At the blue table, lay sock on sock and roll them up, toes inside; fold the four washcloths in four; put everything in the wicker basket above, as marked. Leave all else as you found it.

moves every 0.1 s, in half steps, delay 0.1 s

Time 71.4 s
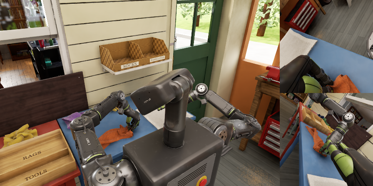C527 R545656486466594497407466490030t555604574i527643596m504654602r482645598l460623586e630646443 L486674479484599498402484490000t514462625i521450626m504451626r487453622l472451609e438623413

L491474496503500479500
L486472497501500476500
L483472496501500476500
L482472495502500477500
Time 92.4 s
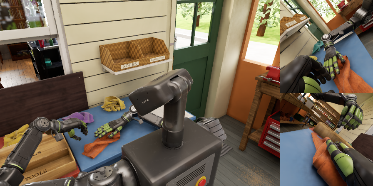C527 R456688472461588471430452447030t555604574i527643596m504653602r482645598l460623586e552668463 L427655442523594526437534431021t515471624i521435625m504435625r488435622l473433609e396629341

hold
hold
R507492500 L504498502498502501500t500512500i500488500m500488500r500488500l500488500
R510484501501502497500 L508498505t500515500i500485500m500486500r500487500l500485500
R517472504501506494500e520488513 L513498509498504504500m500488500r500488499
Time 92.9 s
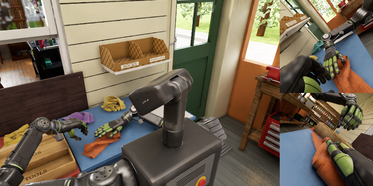C527 R456687472461588471430452447030t555604574i527643596m504653602r482645598l460623586e552668463 L427655442523594525437534430027t515474624i521432626m504432625r488432622l472430609e396629341

R522462505504506495500 L516498514498506504500m500495500
R533456507505508492500 L521498518496508505500i500499500
R540454510506510491500 L525500520497510507500r500499500
R545456511505512492500 L524500523495510508500
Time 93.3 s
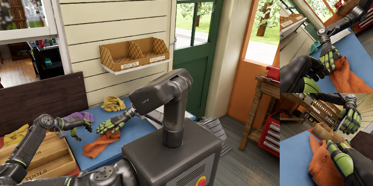C527 R461680473464590475425457449030t555604574i527643596m504653602r482645598l460623586e557666466 L430655445522595522433531432050t515486624i521420625m504421625r488420621l472418609e396629346

R550460511501514494500 L527500523494510506500
R554462511501516497500 L527500523494510506500
R557464511501516497500 L527500523495512508500
R560466512500516496500 L527498523495512508500
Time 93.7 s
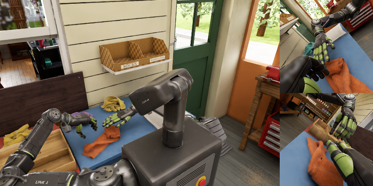C527 R473670477466592482418461458030t555604574i527643596m504653602r482645598l460623586e572663469 L435656450518597516426524438051t515486624i521421625m504421625r488420621l472418609e398629358

R561468511500516496500 L526498522495510508500
R564470511502516496500 L526500522494510506500
R565472513502514496500 L526502522496510505500
R568474514500514496500 L524500523497510507500
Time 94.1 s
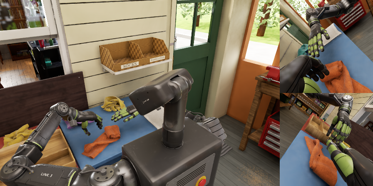C527 R484665480466593487413464467030t555604574i527643596m504653602r482645598l460623586e582660469 L440656455515598511420519443051t515486624i521421625m504421625r488420621l472418609e399628366

R571480511500516496500 L524500523495510508500e514484541
R571482511502516496500 L526500522494510506500
R569486511502514496500 L525500520496510505500
R562490508500512496500 L520500516496508505500
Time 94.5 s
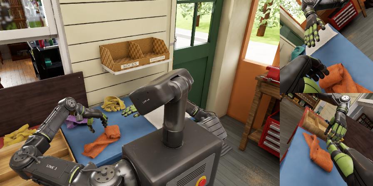C527 R502660483468594493408467479030t555604574i527643596m504653602r482645598l460623586e600655465 L446657460510599506415512449050t515486624i521421625m504421625r488420621l472418609e403625377

R551494505501510497500 L513500513498506504500
R537496505501506497500 L510498508499506503500
R523498502499504498500e523484492 L506498506499504503500
R510498501 L504498502
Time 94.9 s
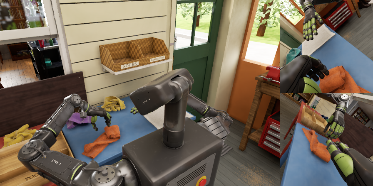C527 R512659485469595495406469485030t555604574i527643596m504653602r482645598l460623586e609651462 L449657463508600504412509454050t515486624i521421625m504421625r488420621l472418609e406624382

hold
hold
hold
hold
hold
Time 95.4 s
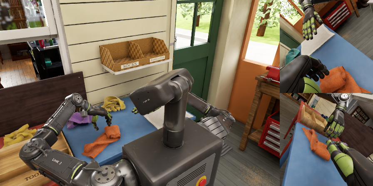C527 R513659485469595494406469485030t555604574i527643596m504653602r482645598l460623586e609651462 L449657464507600504412508454050t515486624i521421625m504421625r488420621l472418609e406624382

R498498497 L498498497
hold
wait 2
L504502502
L508508509501500497500
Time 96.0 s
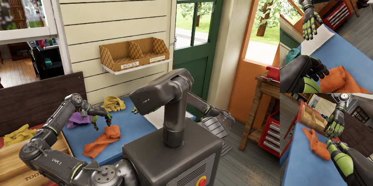C527 R512659485469595494406469485030t555604574i527643596m504653602r482645598l460623586e609651462 L449657464507600504412508454050t515486624i521421625m504421625r488420621l473418609e406624382

L511516517502500496500
L515522524504500495500
L514528522505500492500
L511530517505500492500
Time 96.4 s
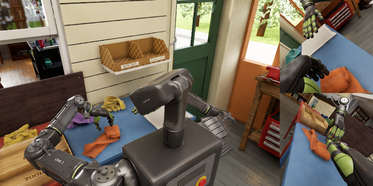C527 R512659485469595494406469485030t555604574i527643596m504653602r482645598l460623586e609651462 L452662468511599505412512454050t515486624i521421625m504421625r488420621l472418609e408627385

L506532510504500495500
L505534504504500495500
L503534501
L499534498
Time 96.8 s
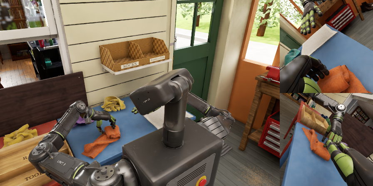C527 R512659485469595494406469485030t555604574i527643596m504653602r482645598l460623586e609651462 L453669471515598508413517454050t515486624i521421625m504421625r488420621l472418609e409633386

L499526498
L499516498
L500508496
hold
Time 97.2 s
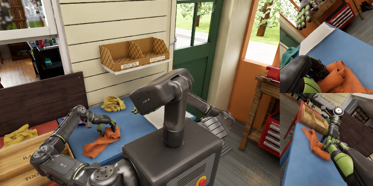C527 R512659485469595494406469485030t555604574i527643596m504653602r482645598l460623586e609651462 L453675471515598508413518454051t515486624i521421625m504421625r488420621l472418609e410636385

hold
L499498498
Lt500495500i500505500m500505500r500505500l500505500
hold
Lt500495500i500505500m500505500r500505500l500505500
Lt500496500i500505500m500505500r500505500l500505500
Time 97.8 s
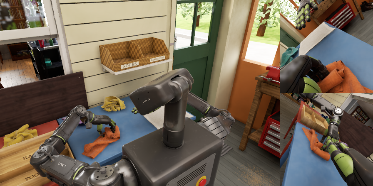C527 R512659485469595494406469485030t555604574i527643596m504653602r482645598l460623586e609651462 L453675471515598508413517454042t515482624i521425626m504425625r488424621l472423609e410636385

Lt500496500i500505500m500505500r500505500l500505500
Lt500496500i500506500m500505500r500505500l500505500
Lt500496500i500506500m500505500r500504500l500505500
Lt500496500i500506500m500505500r500504500l500505500
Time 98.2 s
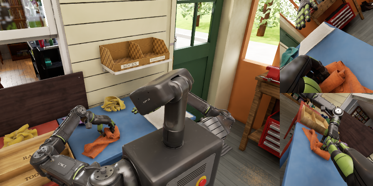C527 R512659485469595494406469485030t555604574i527643596m504653602r482645598l460623586e609651462 L453675471515598508413517454033t515478624i521430626m504430625r488430621l472428609e410636385

Lt500496500i500506500m500505500r500504500l500505500
Lt500495500i500506500m500505500r500504500l500505500
Lt500495500i500506500m500505500r500504500l500505500
Lt500495500i500507500m500505500r500504500l500505500
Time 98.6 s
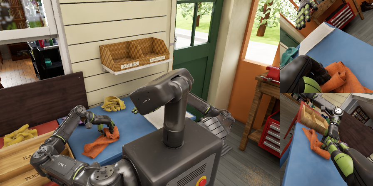C527 R512659485469595494406469485030t555604574i527643596m504653602r482645598l460623586e609651462 L453675471515598508413517454021t515473625i521437626m504437625r488435621l472435609e410636385

Lt500495500i500507500m500505500r500504500l500505500
Lt500495500i500508499m500505500r500504500l500505500
Lt500494500i500508499m500505500r500504500l501505500
Lt500494500i500508499m500506500r500505500l501505500
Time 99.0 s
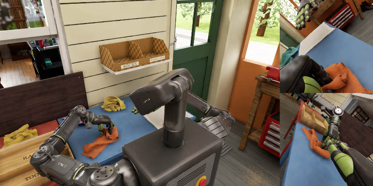C527 R512659485469595494406469485030t555604574i527643596m504653602r482645598l460623586e609651462 L453675471515598508413517454008t515468625i521445626m504443626r488441621l472442609e410636385

Lt500493499i500508498m500506499r500505500l500505500
Lt499491499m500507499r500505500l500505500
Lt500495499i500504499m500507499r500505500l500505500
Lt500489497i499506498m500503498r500507500
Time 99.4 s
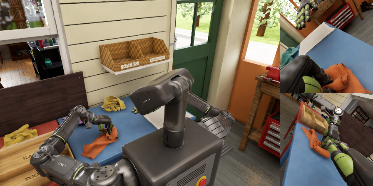C527 R512659485469595494406469485030t555604574i527643596m504653602r482645598l460623586e609651462 L453675471515598508413517454004t515467626i522448626m504448627r488447622l472448609e410636385

Lt502475492i498513495m501506496
Lt503465485i497519491m501509494
Lt504463483i497522490m501511495
hold
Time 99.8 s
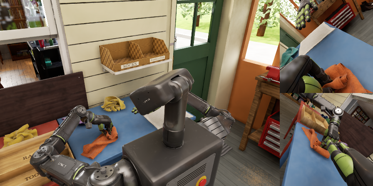C527 R512659485469595494406469485030t555604574i527643596m504653602r482645598l460623586e609651462 L453675471515598508413517454002t516465626i522448626m504448626r487453622l472451609e410636385

hold
Li496522490
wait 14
L501494497
L501490497e498490501
L500486500501502497500e499488503
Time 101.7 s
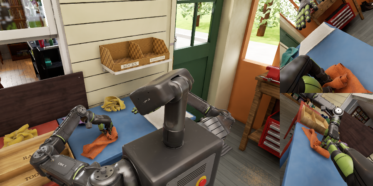C527 R512659485469595494406469485030t555604574i527643596m504653602r482645598l460623586e609651462 L453674471515598508413517454001t516464625i522448626m504449627r488453622l472451609e410636385

L502480499e500492504
L504474500502504496500
L508472502502506496500
L512474504502508496500
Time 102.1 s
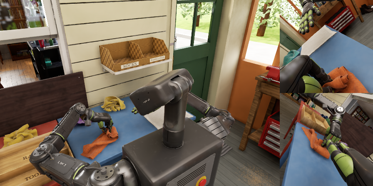C527 R512659485469595494406469485030t555604574i527643596m504653602r482645598l460623586e609651462 L454670471518598509412520456001t516464625i522448626m504449627r488453622l472451609e410634386

L515476505502510496500
L518478505502510496500
L525480505501510494500
L528482506501510494500
